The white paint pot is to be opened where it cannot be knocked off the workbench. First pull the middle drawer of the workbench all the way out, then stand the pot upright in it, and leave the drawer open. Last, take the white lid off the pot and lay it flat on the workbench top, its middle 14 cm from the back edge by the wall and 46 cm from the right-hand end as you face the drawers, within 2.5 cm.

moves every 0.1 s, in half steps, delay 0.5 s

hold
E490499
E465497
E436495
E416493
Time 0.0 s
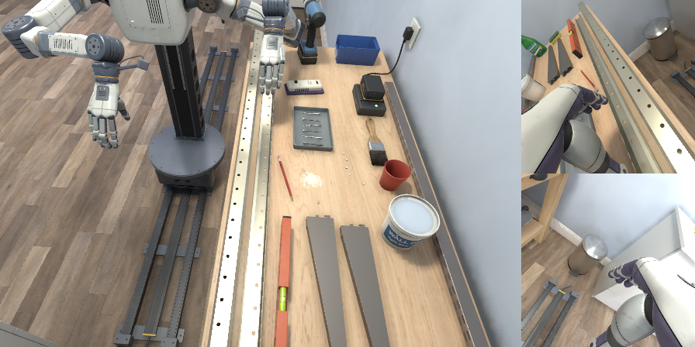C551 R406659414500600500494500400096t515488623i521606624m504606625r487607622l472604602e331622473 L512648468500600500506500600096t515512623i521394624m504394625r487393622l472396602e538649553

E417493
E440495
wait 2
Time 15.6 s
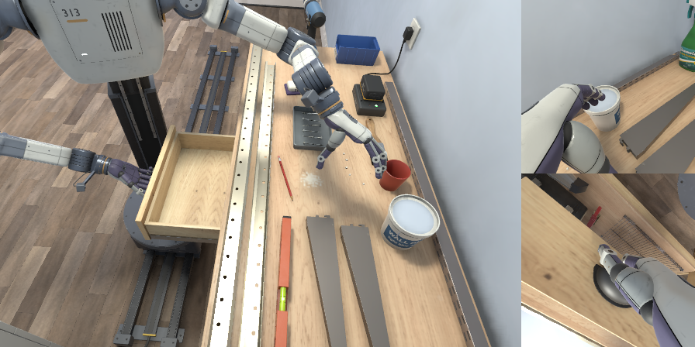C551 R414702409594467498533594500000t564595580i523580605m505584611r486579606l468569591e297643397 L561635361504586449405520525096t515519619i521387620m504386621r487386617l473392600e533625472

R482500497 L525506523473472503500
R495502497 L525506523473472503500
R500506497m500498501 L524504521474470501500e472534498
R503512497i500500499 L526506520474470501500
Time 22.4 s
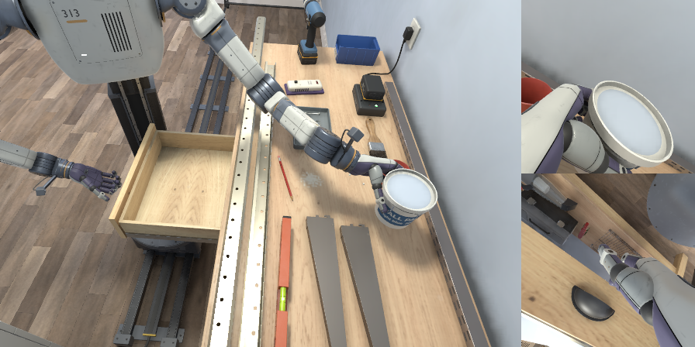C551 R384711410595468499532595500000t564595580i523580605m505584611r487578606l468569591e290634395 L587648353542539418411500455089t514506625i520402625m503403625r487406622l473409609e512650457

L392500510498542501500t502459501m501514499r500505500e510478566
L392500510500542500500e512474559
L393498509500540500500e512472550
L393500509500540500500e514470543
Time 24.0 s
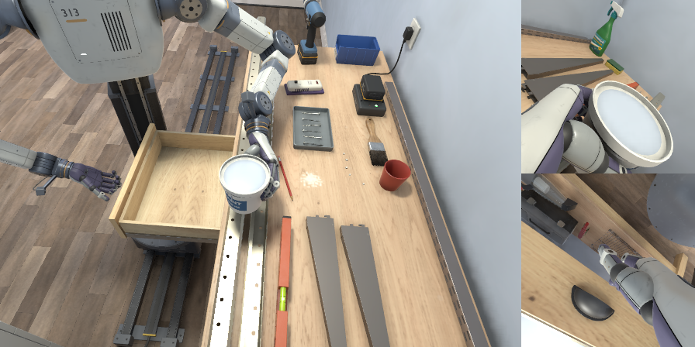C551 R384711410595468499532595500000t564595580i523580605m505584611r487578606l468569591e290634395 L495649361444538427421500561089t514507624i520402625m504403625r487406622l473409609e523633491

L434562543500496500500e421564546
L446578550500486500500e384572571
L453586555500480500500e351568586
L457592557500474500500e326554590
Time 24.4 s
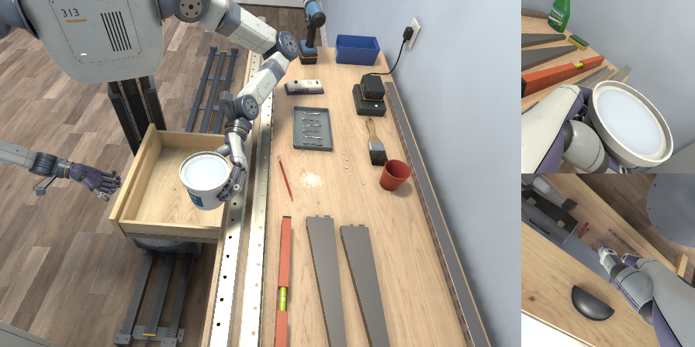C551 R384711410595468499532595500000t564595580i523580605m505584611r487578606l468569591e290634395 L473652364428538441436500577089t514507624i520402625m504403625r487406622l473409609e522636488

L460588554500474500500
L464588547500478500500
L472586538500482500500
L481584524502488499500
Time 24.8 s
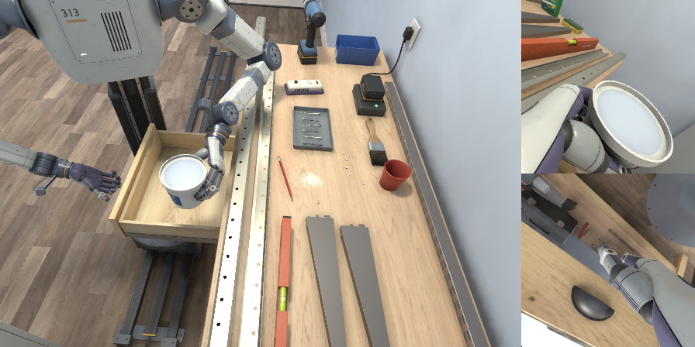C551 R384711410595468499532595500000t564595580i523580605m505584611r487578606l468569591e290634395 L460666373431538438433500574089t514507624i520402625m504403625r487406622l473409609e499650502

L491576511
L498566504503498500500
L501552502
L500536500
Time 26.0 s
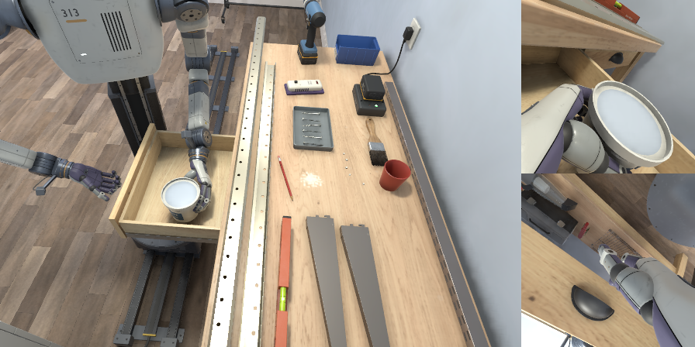C551 R384711410595468499532595500000t564595580i523580605m505584611r487578606l468569591e290634395 L451706385446539425419500558089t514507624i520402625m504403625r487406622l473409609e450657510

L500502500500500500500t499500500i500500501m500500501r499500500l500499500
Lt500502500i500498500m500498500r500498500l500498499
Lt500502499i500497500m500496500r500496500l500497499
Lt500505498i500491497m500488498r500485498l500492496
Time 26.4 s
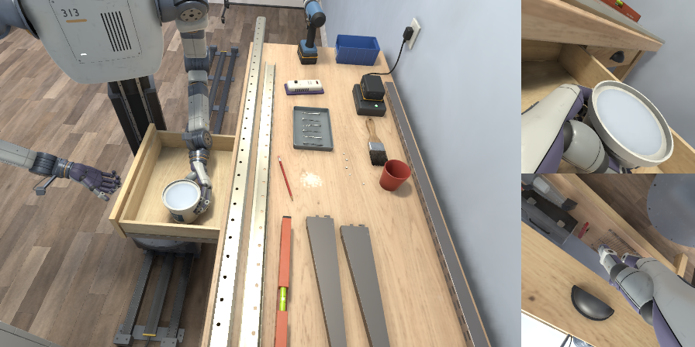C551 R384711410595468499532595500000t564595580i523580605m505584611r487578606l468569591e290634395 L451707385446539425419500558089t514507624i521402625m504403625r487406622l473409609e450657510

Lt498514492i500485493m500483494r500482495l499479488
Lt500512493i500487493m500488495
Lt501505497i500494497r501493497
Li500501500
Lt497497501
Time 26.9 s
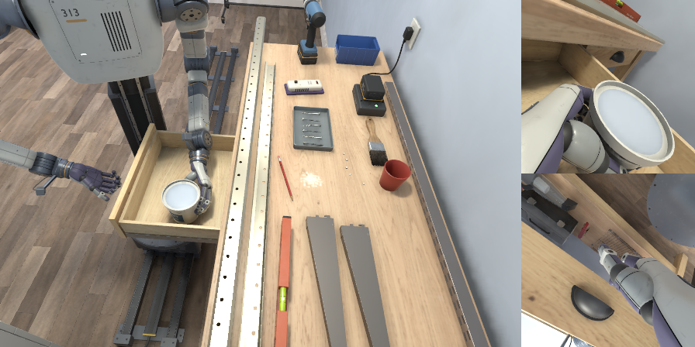C551 R384711410595468499532595500000t564595580i523580605m505584611r487578606l468569591e290634395 L451707385446539425419500558096t514511623i521396624m504397625r487400622l473407608e449657510

Lt498500500
Lt501500500
hold
hold
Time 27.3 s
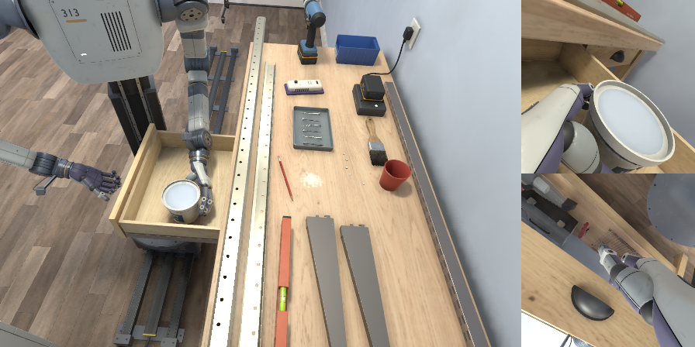C551 R384711410595468499532595500000t564595580i523580605m505584611r487578606l468569591e290634395 L451707385446539425419500558096t515522618i521384619m504385620r487385617l473391599e449657510

L505490509503500497500t501507496i500489492m500489492r500493494l498488489
L516474524508500493500t501511493
L523462533511504488500t499509494r500492494
L524456530508510482500t500505496r500494496
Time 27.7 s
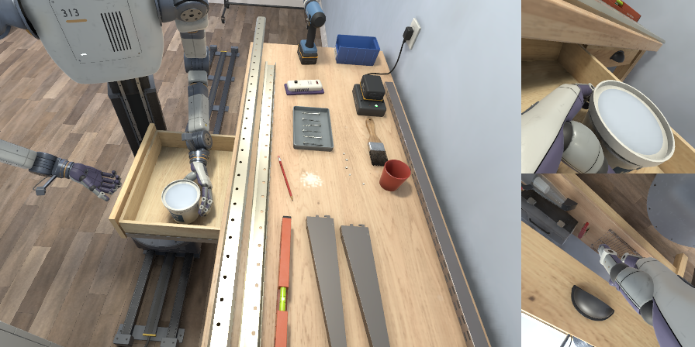C551 R384711410595468499532595500000t564595580i523580605m505584611r487578606l468569591e290634395 L451707385446539425419500558096t514521618i521386619m504385620r488385617l473391599e449657510

L516460518506518476500
L505468506503524473500t500501499l499497497
L499476496502526472500
L496478493500526473500
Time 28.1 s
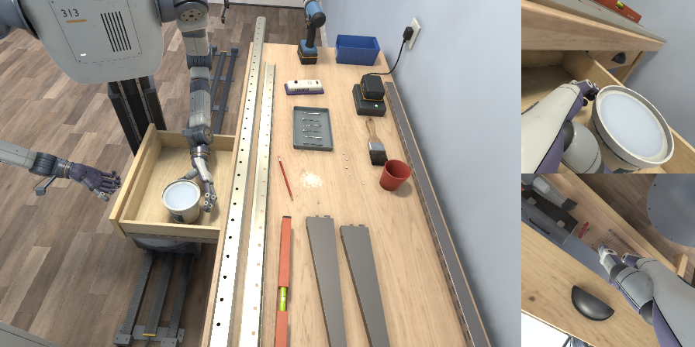C551 R384711410595468499532595500000t564595580i523580605m505584611r487578606l468569591e290634395 L454703389448545428419501559096t516530613i521376612m504375613r488378611l472382591e455654515

L496478493499528472500e598484478
L498480494499528472500e601480472
L498478494499526472500
L498478494500526470500
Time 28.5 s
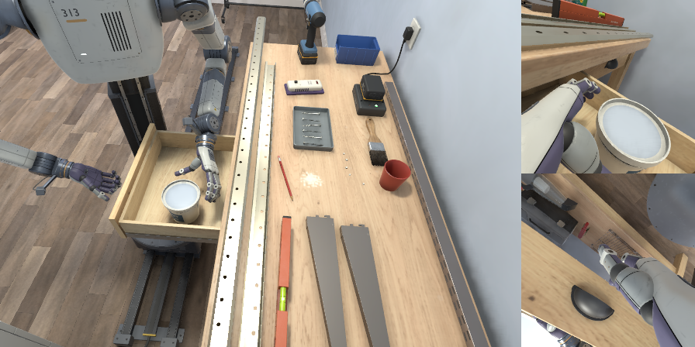C551 R384711410595468499532595500000t564595580i523580605m505584611r487578606l468569591e290634395 L455697392447557437430513571096t515532611i521375611m504374612r487374609l471380589e473650518

L496478493502528472500
L496478493500528473500
L496478493500528473500
L495478494499528472500
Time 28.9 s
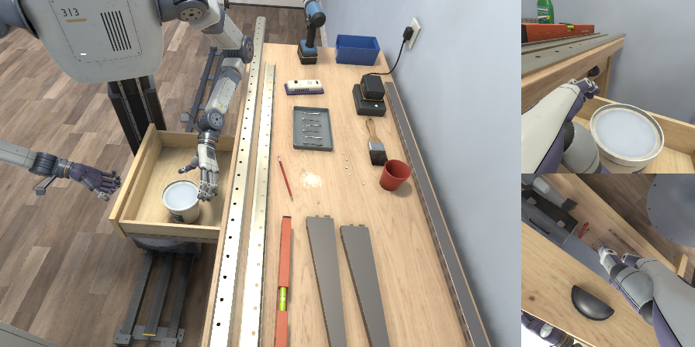C551 R384711410595468499532595500000t564595580i523580605m505584611r487578606l468569591e290634395 L455693391448567447449526582096t515532611i521375611m504374612r487374609l471379588e492647512

L495480494499526472500
L495482494500526473500
L495484494502528472500
L496490495500528470500
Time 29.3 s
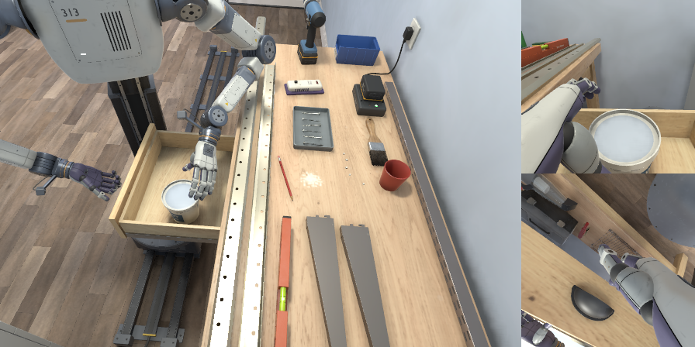C551 R384711410595468499532595500000t564595580i523580605m505584611r487578606l468569591e290634395 L454688390454578457473534590096t515532611i521375611m504374612r487374609l471379588e510640502

L495496494499528472500
L492496494500528473500
L493496492502526472500
L495498494500526470500
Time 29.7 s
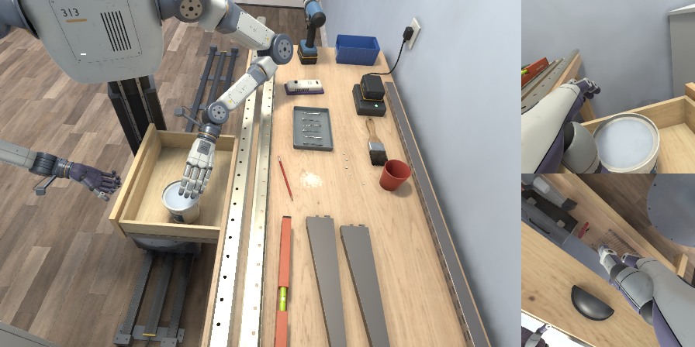C551 R384711410595468499532595500000t564595580i523580605m505584611r487578606l468569591e290634395 L453685389463586465498537593096t515532611i521375611m504374612r487374609l471379588e523633490

L495500494499528472500
L492500494500528473500
L492500494500528473500
L492498494500526473500
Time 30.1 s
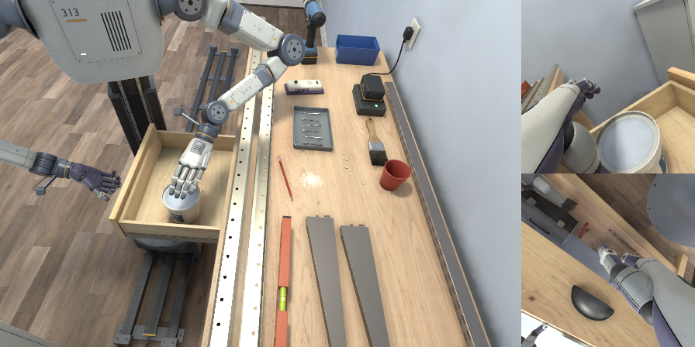C551 R384711410595468499532595500000t564595580i523580605m505584611r487578606l468569591e290634395 L453684388476593472524534591096t515532611i521375611m504374612r487374609l471379588e529629479

L492498494500526470500
L493500495500526470500
L493500495500528473500
L493500495500528473500
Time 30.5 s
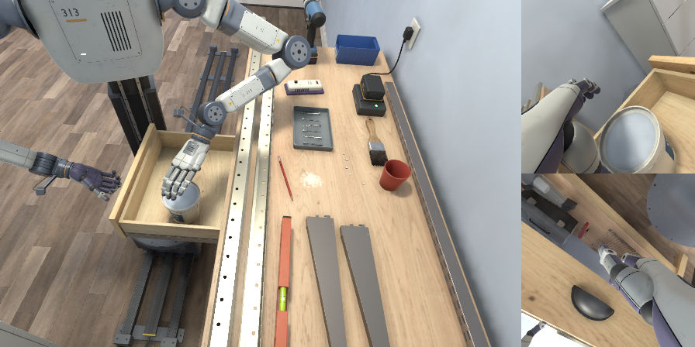C551 R384711410595468499532595500000t564595580i523580605m505584611r487578606l468569591e290634395 L452685387490596475548527584096t515532611i521375611m504374612r487374609l471379588e532626470

L493500495500524476500
L495500497501518480500
L496500498499512487500
hold
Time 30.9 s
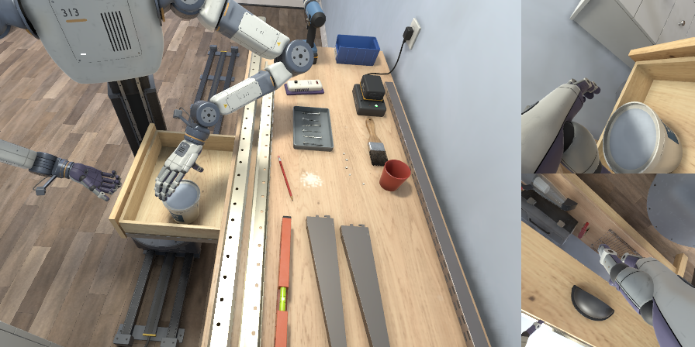C551 R384711410595468499532595500000t564595580i523580605m505584611r487578606l468569591e290634395 L451685386505597475567515573096t515532611i521375611m504374612r487374609l471379588e532625461

hold
hold
hold
hold
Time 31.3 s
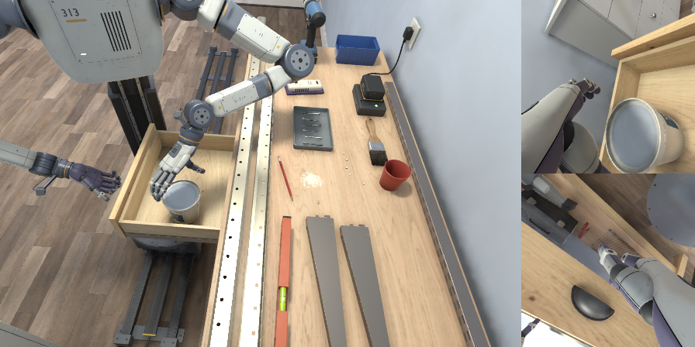C551 R384711410595468499532595500000t564595580i523580605m505584611r487578606l468569591e290634395 L450684385516595474578504562096t515532611i521375611m504374612r487374609l471379588e532625454

L502502499
hold
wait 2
L498518501502500499500t500498501m500501500r500503502l501502502
L497536500t500495503i500501501m500502501
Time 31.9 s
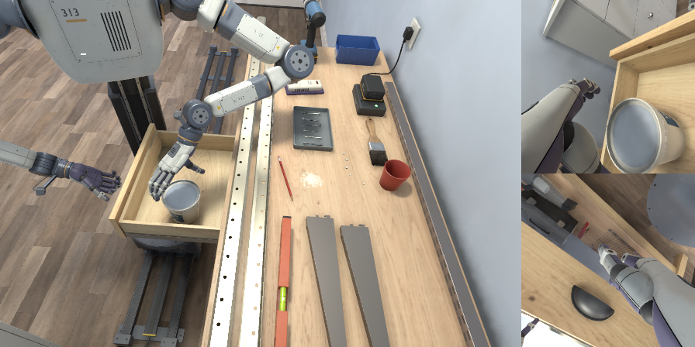C551 R384711410595468499532595500000t564595580i523580605m505584611r487578606l468569591e290634395 L450685385516595473578504562096t515532611i521375611m504374612r487374609l471379588e532625454

L497540500t500499501i500499500m500501500
L499532498t500497502i500501501r500501501
L500530500t500494503i500503502m500502501e495508497
L500524500t500492504i500504502
L500514500t500502499i500502501m500502502
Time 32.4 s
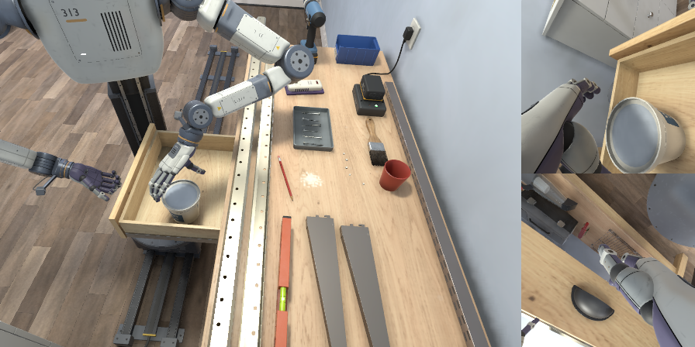C551 R384711410595468499532595500000t564595580i523580605m505584611r487578606l468569591e290634395 L450687385516595474578503562096t515531612i521375611m504375612r488375610l471380589e531627454

L498506501t500503498m500499499
Lt500506497i500498499m500498500
Lt500499500i500500501m500500501r500505504l501504504
Lt500499501i500503502m500503503
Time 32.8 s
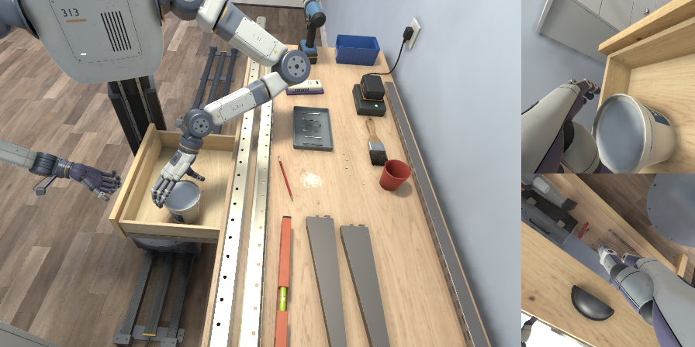C551 R384711410595468499532595500000t564595580i523580605m505584611r487578606l468569591e290634395 L450694385516595474578503562096t515525615i521377613m504377613r488377611l471381590e530629454

Lt500488507i500511508m500512508r500512508l500511509
Lt500488507i500511508m500512508r500513507l500511509
Li500511507m500512507r500513506l500511508
Li500513506m500512505r500511503l500509506
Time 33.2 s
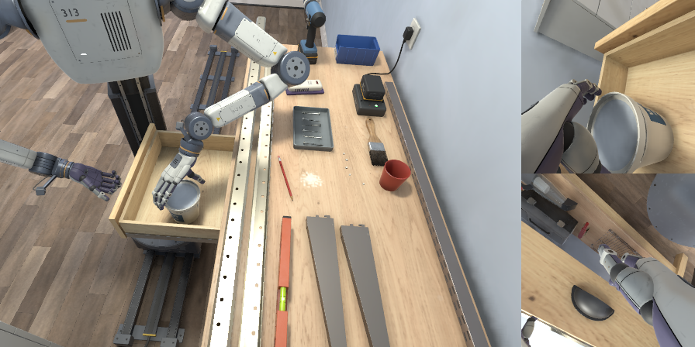C551 R384711410595468499532595500000t564595580i523580605m505584611r487578606l468569591e290634395 L450695385517595474578503562096t515527614i521378613m504376614r488377611l471381590e529629454

Lt500504498i500503501m500500499r500500501l500501501
Lt500500498i500502500
Lt500493501i500502500
Li500502500m500501500
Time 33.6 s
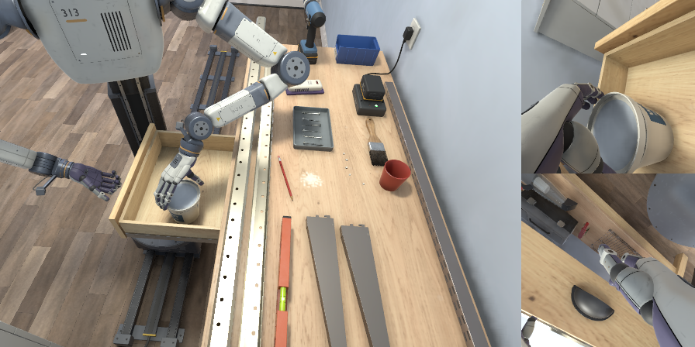C551 R384711410595468499532595500000t564595580i523580605m505584611r487578606l468569591e290634395 L450695385516595474578503562096t515517620i521387620m504387622r488391620l472393600e529629454

L500498500t500491503i500505502m500505502r500503500l500501501
L499484498t500495502i500507503
L500466497t499495502i500508504
L506452495500498500500
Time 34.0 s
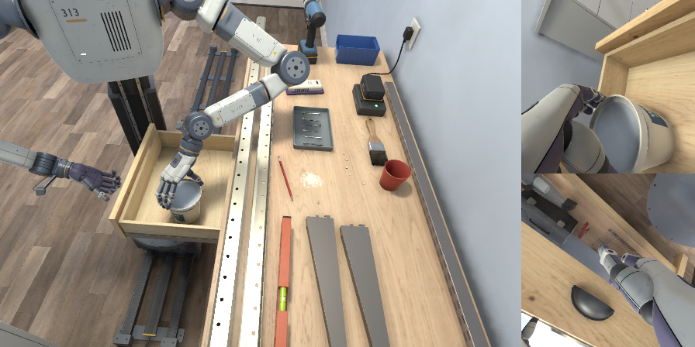C551 R384711410595468499532595500000t564595580i523580605m505584611r487578606l468569591e290634395 L450695385516595474578504562096t515520618i521390622m504388622r488393622l472396603e529629454

L516444488500494500500i500508503
L533440474500488500500
L549438459500482500500
L561436449500478500500
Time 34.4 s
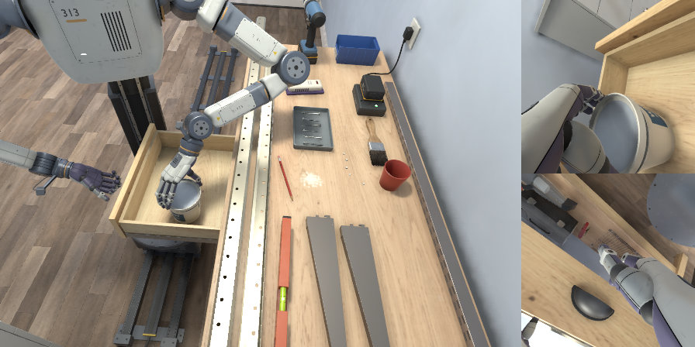C551 R384711410595468499532595500000t564595580i523580605m505584611r487578606l468569591e290634395 L450693385516595474578503562096t516515620i521389621m504389622r488396622l472397603e530628453

L564432446500476500500
L567430449500474500500
L572430452500474500500
L580440467500470500500
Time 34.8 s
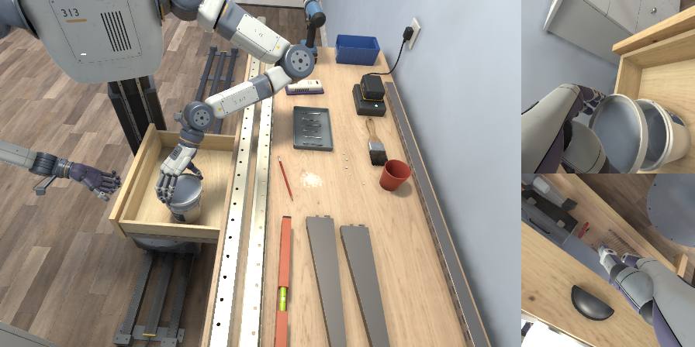C551 R384711410595468499532595500000t564595580i523580605m505584611r487578606l468569591e290634395 L455682381518595475574503567096t515516621i521389622m504389623r488396622l472397603e534621453

L589450483500466500500e517458528
L593468509500464500500e518454548
L596480530499462498500
L595492547499462498500
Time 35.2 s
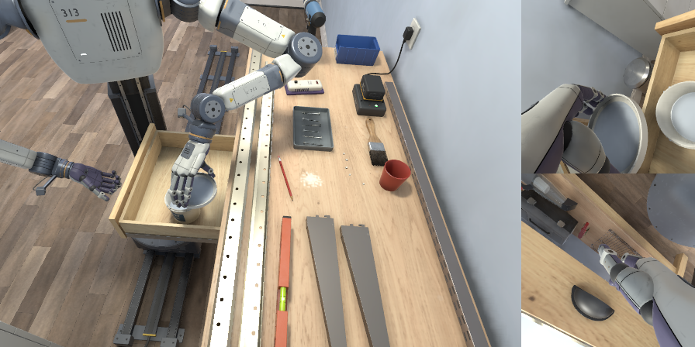C551 R384711410595468499532595500000t564595580i523580605m505584611r487578606l468569591e290634395 L468667370522595479562504579096t515516621i521389622m504389623r488396622l472397603e537613452

L597496553502462499500
L596500554502464499500
L596500554500462500500i499507502m501504501
L594500553500462500500
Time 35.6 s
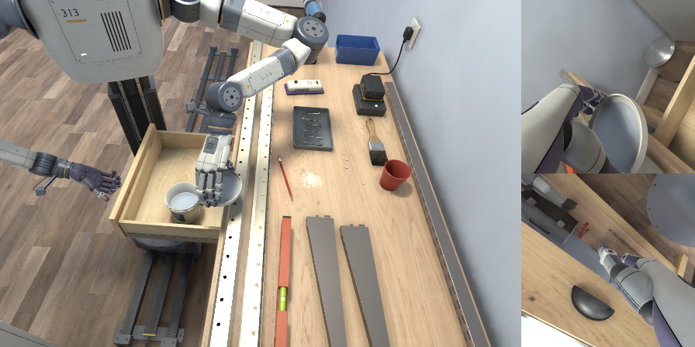C551 R384711410595468499532595500000t564595580i523580605m505584611r487578606l468569591e290634395 L487658369526595485541504591096t515516621i521389622m504389623r488396622l472397603e540604462

L596500554502462499500
L594500553500464497500
L593500551499464498500
L574500542500470500500
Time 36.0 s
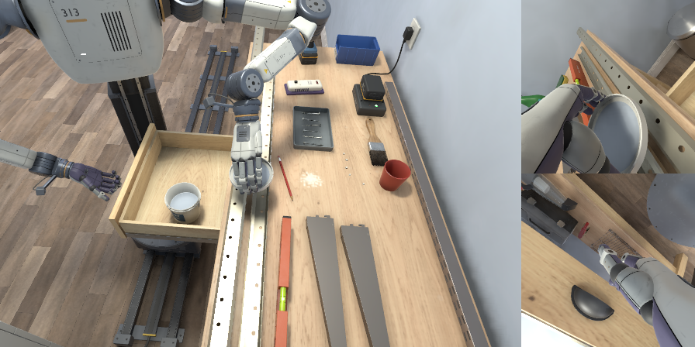C551 R384711410595468499532595500000t564595580i523580605m505584611r487578606l468569591e290634395 L507658380530595492515503599096t515516621i521389622m504389623r488396622l472397603e541595478

L553500530502478499500
L527500516
L511500506500496500500
hold
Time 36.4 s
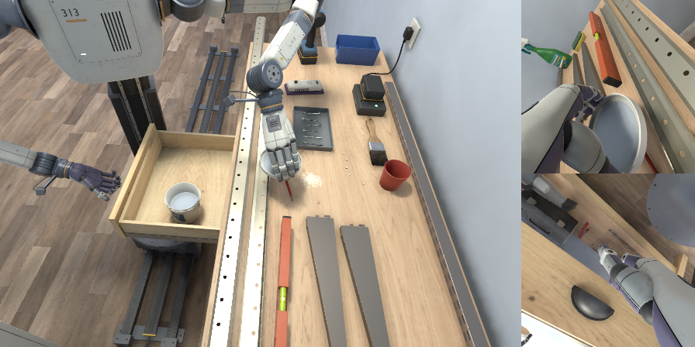C551 R384711410595468499532595500000t564595580i523580605m505584611r487578606l468569591e290634395 L527658392531595500488504599096t515515621i521389621m504389623r488396622l472397603e539585490

hold
L499500498 B500500499
B500500491
B502500476
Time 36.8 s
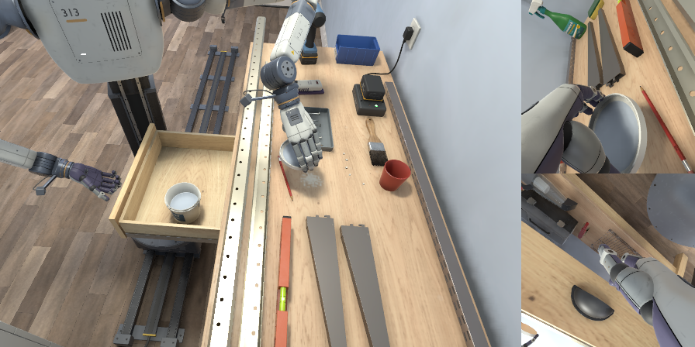C551 R384711410595468499532595500000t564595580i523580605m505584611r487578606l468569591e290634395 L537658397531595504475504597096t515515621i521389621m504389623r488396622l472397603e538582493

B503499458
B504498443
B505498435
B506499431
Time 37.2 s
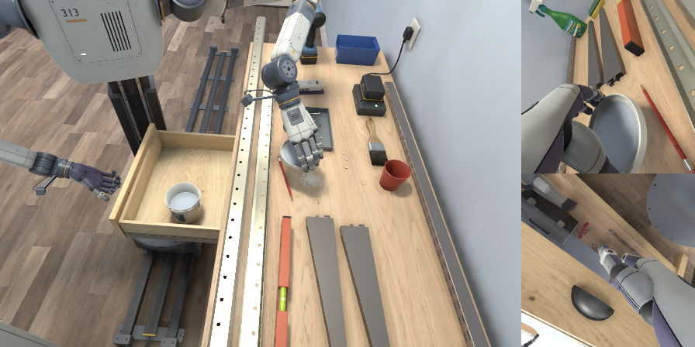C551 R384711410595468498532595500000t564595580i523580605m505584611r487578606l468569591e290634396 L536658396531595504475504597096t515515621i521389621m504389623r488396622l472397603e538582492

B506499432
B505499439
B505499451
B503500466
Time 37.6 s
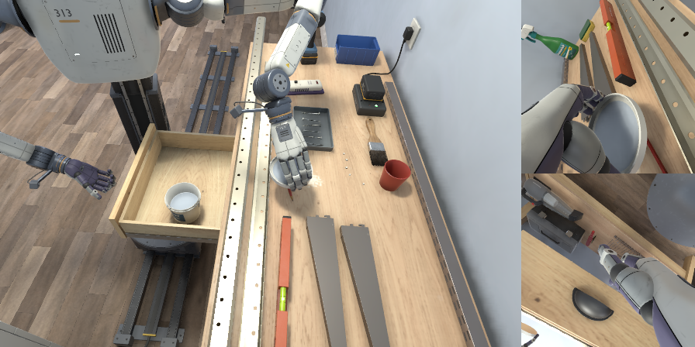C551 R376711411593468484532595495000t564595580i523580605m505584611r487578606l468569591e281634412 L524658374531595500490504599096t515515621i521389621m504389623r488396622l472397603e541582469

B501500484
hold
hold
hold
